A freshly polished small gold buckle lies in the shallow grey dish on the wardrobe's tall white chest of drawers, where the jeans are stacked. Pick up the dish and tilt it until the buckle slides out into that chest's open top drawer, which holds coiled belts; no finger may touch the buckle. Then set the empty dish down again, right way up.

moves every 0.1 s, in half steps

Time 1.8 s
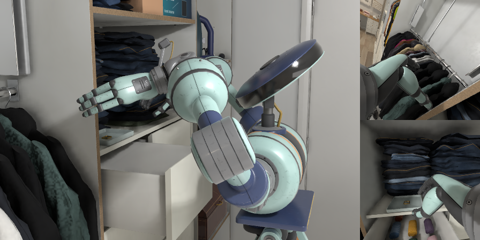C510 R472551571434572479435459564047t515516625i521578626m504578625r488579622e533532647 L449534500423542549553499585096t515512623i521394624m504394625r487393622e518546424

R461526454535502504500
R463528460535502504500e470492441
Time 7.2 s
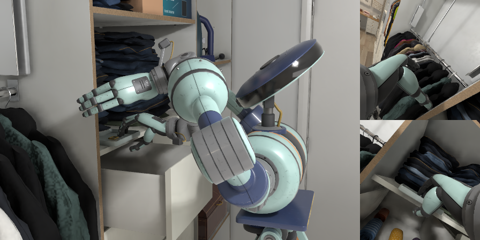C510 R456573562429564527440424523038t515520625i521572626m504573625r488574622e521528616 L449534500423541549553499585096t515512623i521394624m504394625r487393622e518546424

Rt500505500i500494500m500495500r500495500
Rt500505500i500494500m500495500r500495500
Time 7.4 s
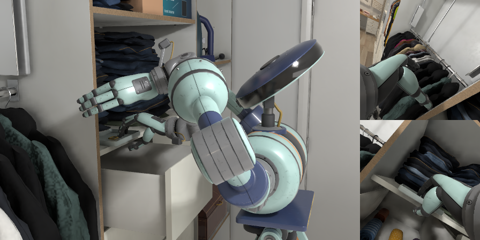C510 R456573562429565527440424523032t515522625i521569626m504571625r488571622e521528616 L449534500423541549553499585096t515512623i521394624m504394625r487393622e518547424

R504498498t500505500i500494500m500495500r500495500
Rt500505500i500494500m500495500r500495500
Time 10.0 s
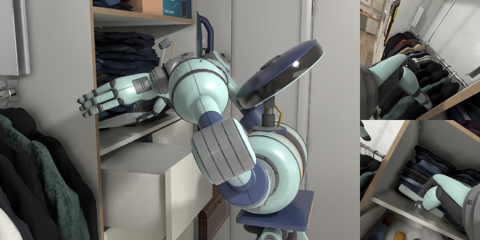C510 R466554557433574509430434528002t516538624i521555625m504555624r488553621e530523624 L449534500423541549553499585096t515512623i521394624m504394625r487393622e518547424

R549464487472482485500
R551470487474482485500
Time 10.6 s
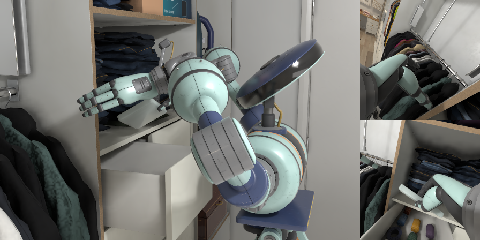C510 R481546553445581480418452530002t516538624i521555625m504555624r488553621e534524635 L449534500423541549553499585096t515512623i521394624m504394625r487393622e518547424

R519492494494496497500
R508496497498498498500
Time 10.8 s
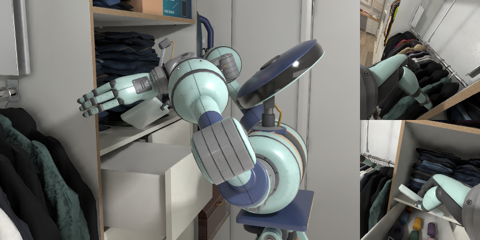C510 R483546552446581478417453530002t516538624i521555625m504555624r488553621e535524636 L449534500423541549553499585096t515512623i521394624m504394625r487393622e518547424

hold
hold
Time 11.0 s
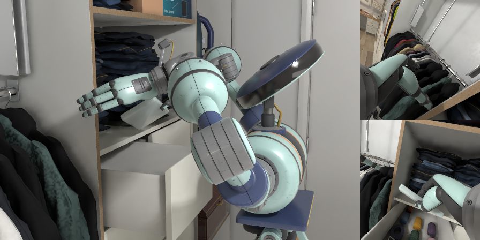C510 R482546552447582478417454530002t516538624i521555625m504555624r488553621e535524636 L449534500423541549553499585096t515512623i521394624m504394625r487393622e518547424

hold
hold
R506498497
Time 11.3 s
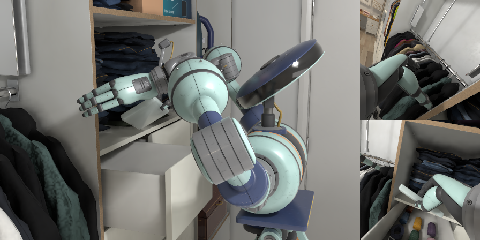C510 R482546552447582478417453530002t516538624i521555625m504555624r488553621e535524636 L449534500423541549553499585096t515512623i521394624m504394625r487393622e518547424

R508496495
hold
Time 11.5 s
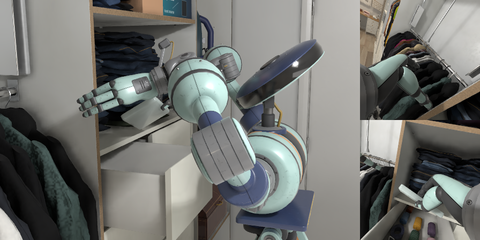C510 R483546552447582478417453530002t516538624i521555625m504555624r488553621e535524636 L449534500423541549553499585096t515512623i521394624m504394625r487393622e518547424

Rt502534483i498476488m501497500
hold
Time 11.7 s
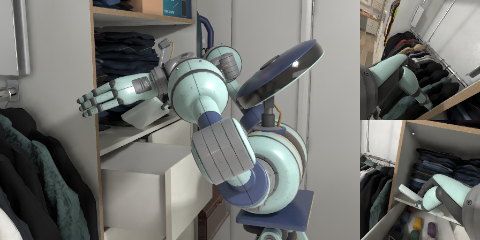C510 R483546552447582478417453530002t516538624i521555625m504555625r488553621e535524636 L449534500423541549553499585096t515512623i521394624m504394625r487393622e518547424

hold
R504506502496500496500
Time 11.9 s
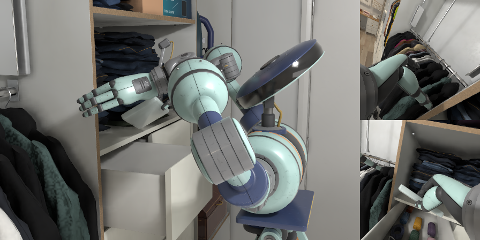C510 R483546552447582478417454530002t516538624i521555625m505555625r488553621e535524636 L449534500423541549553499585096t515512623i521394624m504394625r487393622e518547424

R502518502489500493500
R500530504481502490500
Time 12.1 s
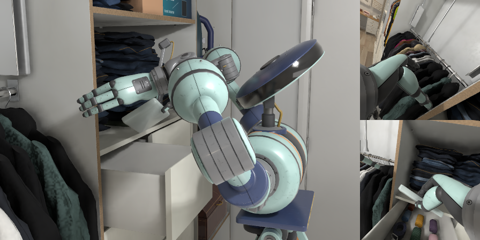C510 R483548552449582473415458532002t516538624i521555625m505555625r488553621e534525637 L449534500423541549553499585096t515512623i521394624m504394625r487393622e518547424

R499536508474502485500
R497540510470500481500
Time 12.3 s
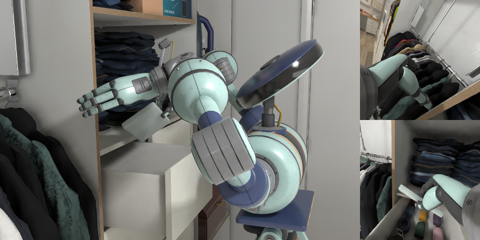C510 R482553553454582465413467537002t516538624i521555625m505555625r488553621e532529640 L449534500423541549553499585096t515512623i521394624m504394625r487393622e518547424

R497542510468500479500
R499540510468502479500
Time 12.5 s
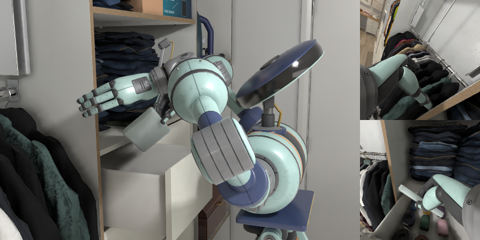C510 R482558554461580455411479540002t516538624i521555625m505555625r488553621e529534644 L449534500423541549553499585096t515512623i521394624m504394625r487393622e518547424

R499538510468502481500
R499536508468502481500
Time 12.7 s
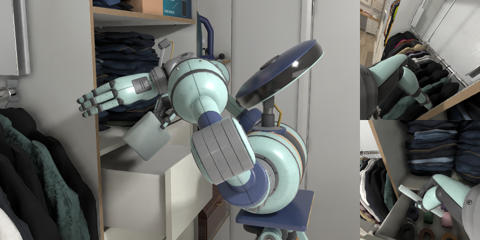C510 R482562555466577446410490543002t516538624i521555625m505555625r488553621e527539648 L449534500423541549553499585096t515512623i521394624m504394625r487393622e518547424

R497534510468500479500
R497532512468500479500
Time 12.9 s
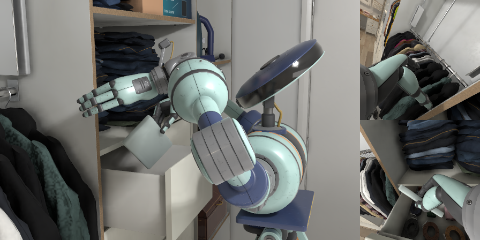C510 R481565556472572437410503544002t516538624i521555625m505555626r488553621e526545652 L449534500423541549553499584096t515512623i521394624m504394625r487393622e518547424

R497530512468500479500
R497526510468502479500i498475487m500497498r500494497
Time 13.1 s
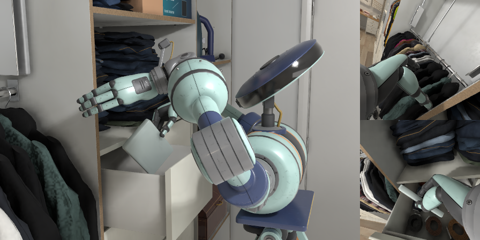C510 R481569557477566428411515543002t516538624i521555625m505555626r488553621e525552657 L449534500423541549553499584096t515512623i521394624m504394625r487393622e518547424

R497524510470502481500
R499522508470500481500
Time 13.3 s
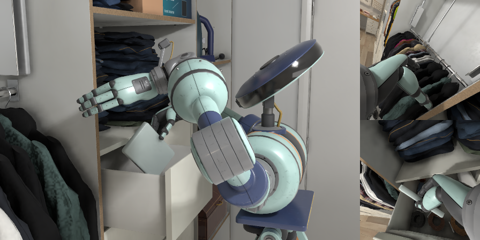C510 R480571558481559422413526541002t515538624i521555625m504556625r487552621e525558660 L449534500423541549553499584096t515512623i521394624m504394625r487393622e518547424

R499520508470500481500
R499518510470502481500
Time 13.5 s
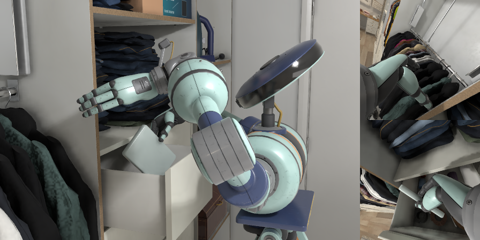C510 R480573558485551415415537538002t515538624i521555625m504556625r487552621e526564664 L449534500423541549553499584096t515512623i521394624m504394625r487393622e518547424

R499518510472502483500
R499516508472500483500
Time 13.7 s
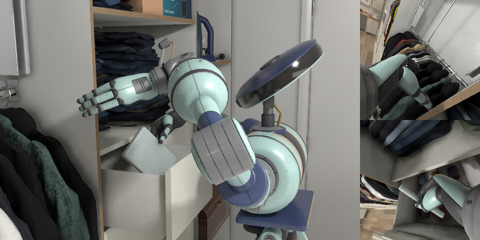C510 R480575560487543410418547534002t515538624i521555625m504556625r487552621e527570666 L449534500423541549553499584096t515512623i521394624m504394625r487393622e518547424

R499514508472500483500
R499510508472500483500
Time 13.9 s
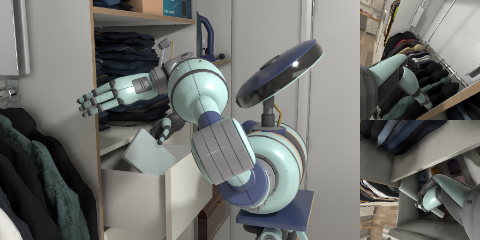C510 R479576560490534406422555528002t515538624i521555625m504556625r487552621e528575669 L449534500423541549553499584096t515512623i521394624m504394625r487393622e518547424

R499510508474500483500t502533483i498474487m500497499
R501508506476502484500
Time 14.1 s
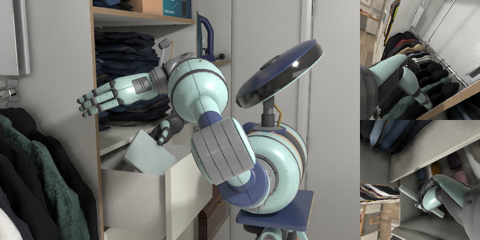C510 R479577561492525404426563523002t515538624i521554625m504556625r487552621e529580671 L449534500423541549553499585096t515512623i521394624m504394625r487393622e518547424

R501506506476502486500
R500504504481500488500
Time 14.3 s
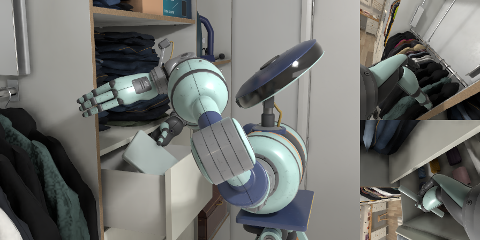C510 R479578562492517402429568518002t515538624i521554625m504556625r487552621e531584672 L449534500423541549553499585096t515512623i521394624m504394625r487393622e518547424

R500502502487500491500
R502500500
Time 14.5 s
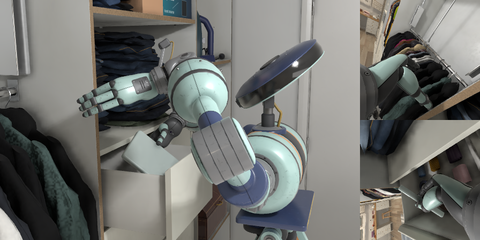C510 R478578562492514401431571515002t515538624i521554625m504556625r487552621e531587673 L449534500423541549553499585096t515512623i521394624m504394625r487393622e518547424

hold
hold
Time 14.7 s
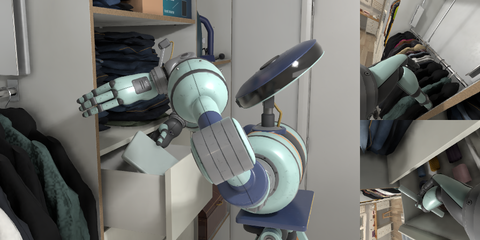C510 R478578562492514401431571515002t515538624i521554625m504556625r487552621e532587673 L449534500423541549553499585096t515512623i521394624m504394625r487393622e518547424

R504486498506502503500
R504472498511504507500
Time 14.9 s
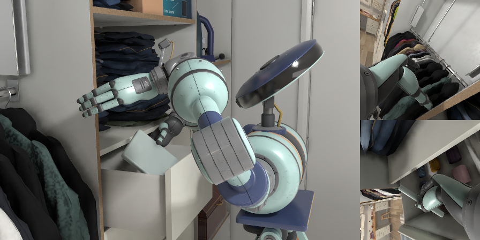C510 R478576563491517402430569518002t515538624i521554625m504556625r487552621e531586673 L449534500423541549553499585096t515512623i521394624m504394625r487393622e518547424

R502456496519506510500
R501446494526506513500e486436481
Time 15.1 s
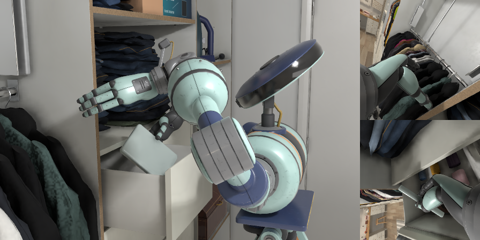C510 R478572563488524404428565525002t515538624i521554625m504556625r487552621e530580671 L449534500423541549553499585096t515512623i521394624m504394625r487393622e518547424

R505442491530506515500i497474486m500498500
R507444491532508517500
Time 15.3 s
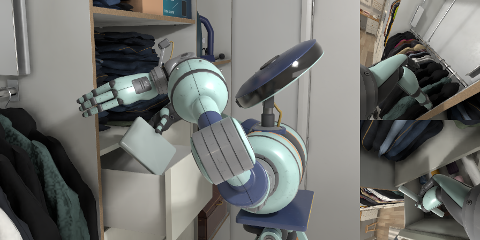C510 R478566562484534407425557534002t515538624i521554625m504556625r487552621e529571669 L449534500423541549553499585096t515512623i521394624m504394625r487393622e518547424

R509448491532508517500
R507452491532508517500
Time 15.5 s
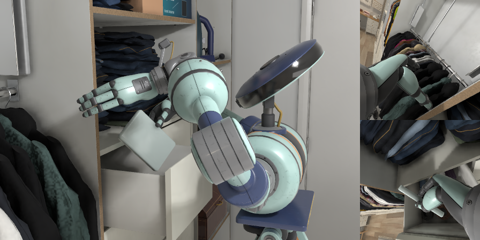C510 R478562562479544413423548542002t515538624i522554625m504556626r487552621e528562665 L449534500423541549553499585096t515512623i521394624m504394625r487393622e518547424

R507456489532508515500
R509460487534508514500
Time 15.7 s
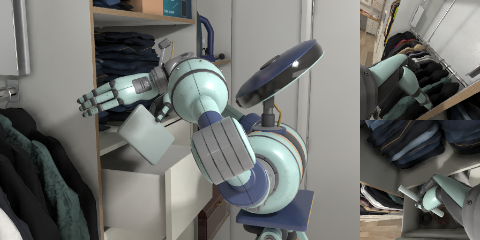C510 R478558561474553419422538550002t515538624i522554625m504556626r487552621e528554661 L449534500423541549553499585096t515512623i521394624m504394625r487393622e518547424

R509466487534506516500
R509470487534506516500
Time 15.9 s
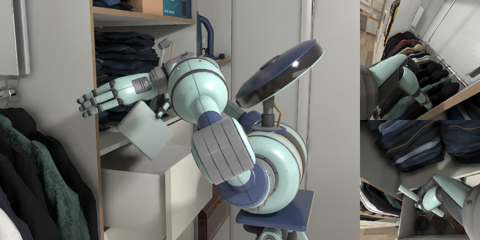C510 R478555560469561427421526556002t515538624i522554625m504556626r487552621e528547656 L449534500423541549553499585096t515512623i521394624m504394625r487393622e518547424

R507472487534506514500
R505474487534504514500
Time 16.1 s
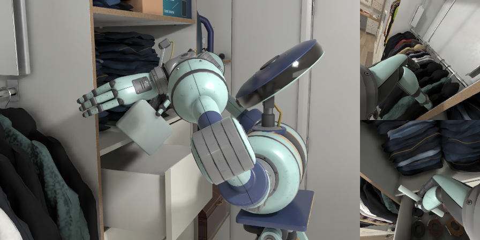C510 R478552559464569437421514560002t515538624i522554625m504556626r487552621e529541652 L449534500423541549553499585096t515512623i521394624m504394625r487393622e518547424

R505476487534504514500
R505482489534504516500
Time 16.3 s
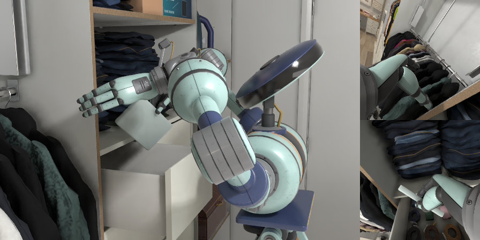C510 R478550559459574446422502562002t515538624i522554625m504556626r487552621e530536647 L449534500423541549553499585096t515512623i521394624m504394625r487393622e518547424

R503484490534504516500
R501486490534504514500
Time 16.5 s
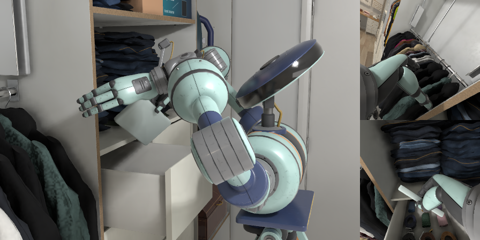C510 R478549558454578457423490563002t515538624i522554625m504556626r487552621e531531643 L449534500423541549553499585096t515512623i521394624m504394625r487393622e518547424

R499490490534504514500
R497494490534502516500
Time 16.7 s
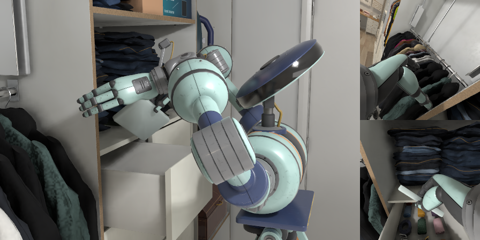C510 R477548558450580467424477562002t515538624i522554625m504556626r487552621e532528638 L449534500423541549553499585096t515512623i521394624m504394625r487393622e518547424

R497496490532502517500e507482475
R495498490534502516500e521472474
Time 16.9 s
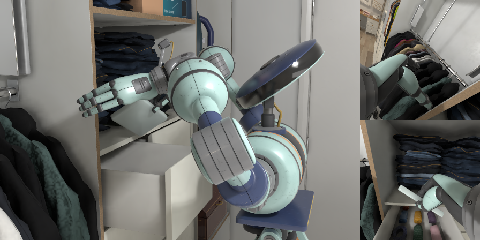C510 R476548557445580478427466558002t515538624i522554625m504556626r487552621e533524634 L449534500423542549553499585096t515512623i521394624m504394625r487393622e518547424

R493502493534502516500i497473485e517476474
R491504495534502516500
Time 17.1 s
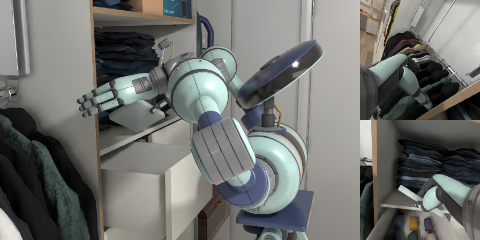C510 R474549557440579488429454554002t515538624i521554625m504556626r487552621e537520630 L449534500423541549553499585096t515512623i521394624m504394625r487393622e518547424

R489510495534502514500
R485514496534500514500
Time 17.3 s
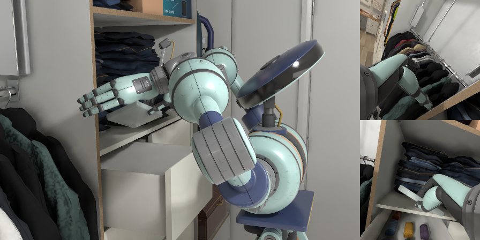C510 R473550557436577499432444547002t515538624i521554625m504555625r487552621e537518626 L449534500423541549553499585096t515512623i521394624m504394625r487393622e518547424

R482518498534500516500
R478522500534500518500
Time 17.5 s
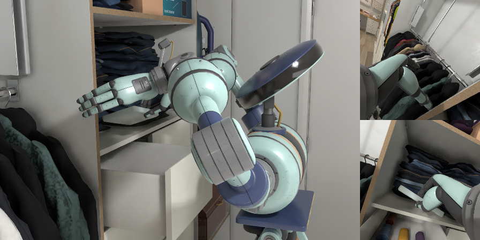C510 R470552558431572508436434540002t515538624i521554625m504555626r487552621e537517623 L449534500423541549553499585096t515512623i521394624m504394625r487393622e518547424

R474530503534498516500
R472536505532498517500
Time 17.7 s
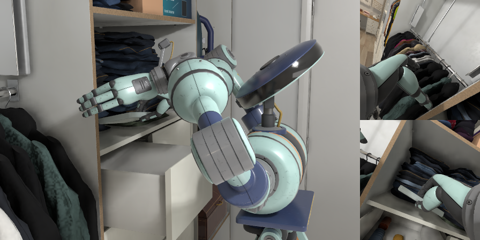C510 R466555559427566516440426530002t515538624i521554625m504555626r487552621e536517620 L449534500423541549553499585096t515512623i521394624m504394625r487393622e518547424

R469542507528500515500
R467546508521500512500
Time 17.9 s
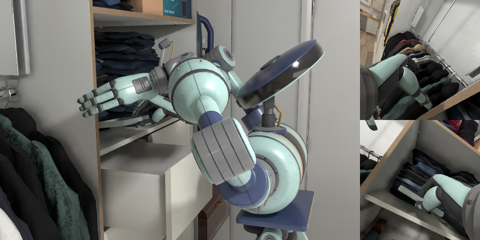C510 R462560560423560523444420523002t515537624i521554625m504555626r487552621e534518617 L449534500423541549553499585096t515512623i521394624m504394625r487393622e518547424

R473540507515500508500
R482532504
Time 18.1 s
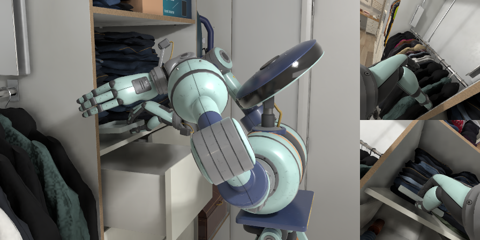C510 R459564561422557525446418519002t515537624i521554625m504555626r487553621e531519615 L449534500423542549553499585096t515512623i521394624m504394625r487393622e518547424

R490524503502500502500
R494520503
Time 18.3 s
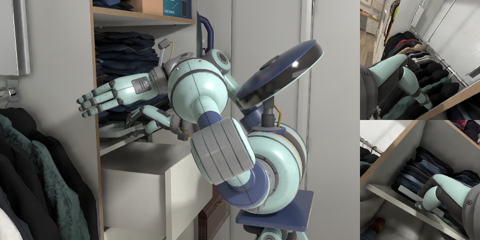C510 R458567562422557526446418518002t515537624i521554625m504555626r487552621e530521614 L449534500423541549553499585096t515512623i521394624m504394625r487393622e518547424

R494518503t502533484m500499500
R494520501
